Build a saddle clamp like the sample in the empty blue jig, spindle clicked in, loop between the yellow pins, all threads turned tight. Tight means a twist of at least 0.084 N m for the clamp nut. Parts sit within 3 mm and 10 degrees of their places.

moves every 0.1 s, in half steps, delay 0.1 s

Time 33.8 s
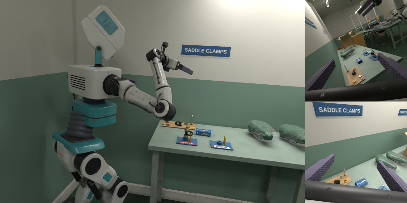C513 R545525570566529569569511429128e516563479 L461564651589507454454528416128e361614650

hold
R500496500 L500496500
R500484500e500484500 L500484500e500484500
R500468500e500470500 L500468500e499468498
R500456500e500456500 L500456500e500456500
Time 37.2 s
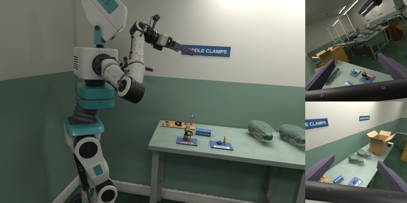C513 R538497514588529537536511407128e471537440 L492537622563507423425528441128e403587661

B500500420
B500500418
B500500417
B500500417
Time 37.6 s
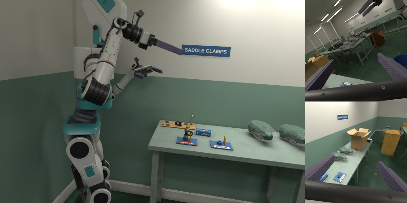C513 R522498483595529515512511401128e439537428 L504537599542507410412528461128e427587659

B500500417
B500500418
L500500500500500500500 B500500420
B500500422
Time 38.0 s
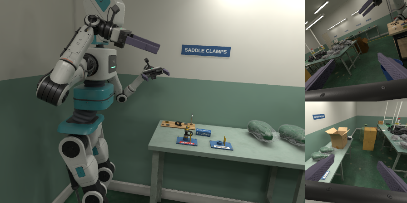C513 R499497457595529491487511402128e405537424 L510537573519507402405528484128e451587650

B500500425
B500500429
B500500433
B500500437
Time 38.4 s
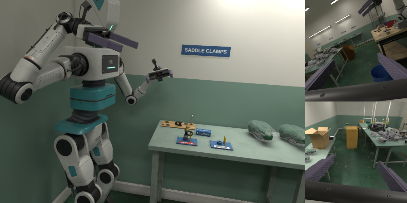C513 R473497438591529469465511407128e375537427 L511537549496507400404528506128e469587638

R503500500 B500500442
B500500449
B500500455
B500500461
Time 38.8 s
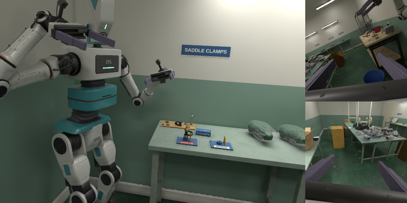C513 R452497429584529455450511414128e354537434 L507537532479507402407528522128e481587627

B500500468
R502500501 L501500503 B500500476
B500500483
B500500490
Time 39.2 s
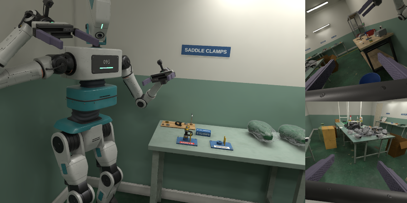C513 R440497425580529447442511419128e344536439 L504537523471507405409528530128e486587621

R502500501
B500500499
B500500498
B500500496
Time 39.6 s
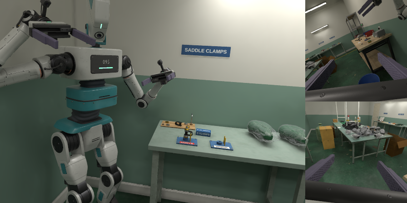C513 R438497425579529446441511420128e343536439 L504537522469507405409528531128e486587620

B500500494
B500500493
B500500491
B500500490
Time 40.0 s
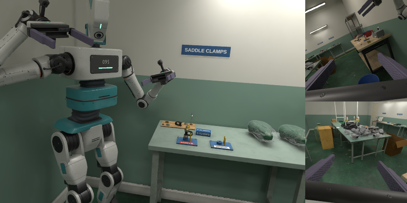C513 R435497424578529444439511421128e340536440 L503537520467507406410528533128e488587619

B500500489
B500500488
B500500487
B500500486
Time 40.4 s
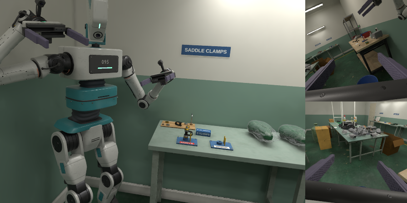C513 R430497423576529441436511424128e336536443 L501537516464507407411528537128e490587616

B500500485
B500500484
B500500483
B500500483
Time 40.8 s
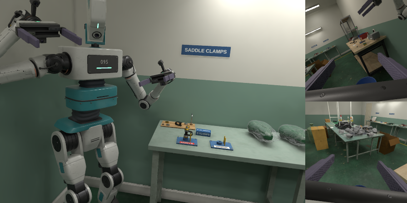C513 R423497422573529438433511427128e330536446 L499537512459507409413528541128e492587611

B500500483
B500500483
B500500482
B500500482
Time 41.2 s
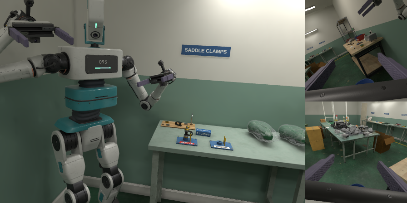C513 R417497422570529435430511430128e324536451 L497537507455507411415528545128e495587607

B500500483
B500500483
B500500483
B500500484
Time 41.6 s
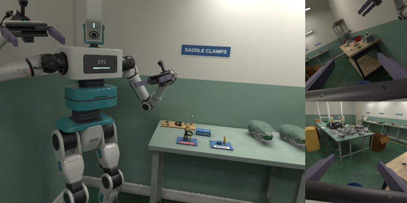C513 R410497421566529431426511434128e319536455 L494537503450507413418528549128e497587602

B500500485
B500500486
B500500487
B500500488
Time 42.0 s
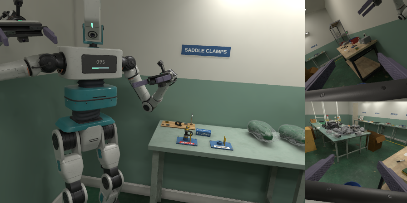C513 R403497421563529428423511438128e314536459 L491537498446507416420528553128e499587598

B500500488
B500500490
B500500491
B500500493
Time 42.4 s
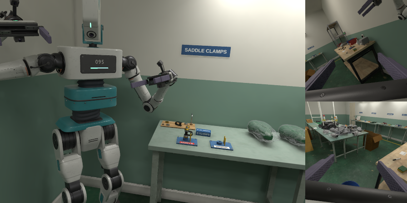C513 R399497422561529426421511440128e311536462 L489537496444507418422528556128e500587595

B500500494
B500500496
B500500497
hold
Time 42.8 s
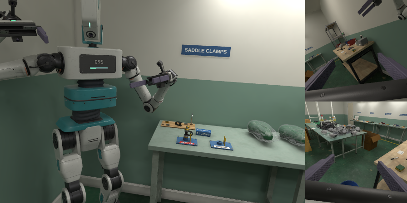C513 R396497422559529425420511441128e310536463 L488537495442507419423528557128e500587594

hold
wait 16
E510501
E531504
E562508
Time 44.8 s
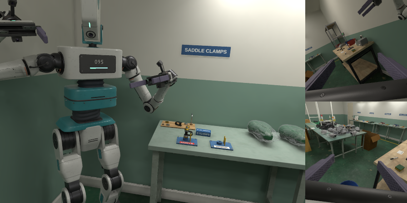C513 R396497422559529425420511441128e310536463 L488537495442507419423528557128e500587594

E594513
E622516
E642519
E651520
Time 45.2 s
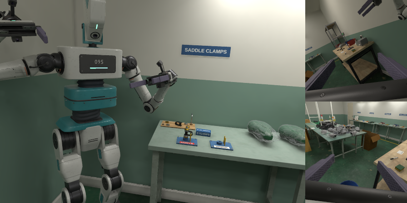C513 R396497422559529425420511441128e310536463 L488537495442507419423528557128e500587594

E650520
E639518
E618515
E588511
